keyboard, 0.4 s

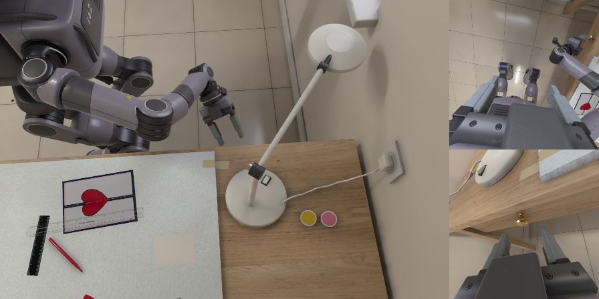R 8 1104 498, 42 55 -72, -89 40 -22, 58. L -120 722 795, 0 100 0, 6 0 -100, 94. Camera 1186, -1 92 38, 100 1 0

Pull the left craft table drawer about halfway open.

R> d5 f10 s7 k2 e1
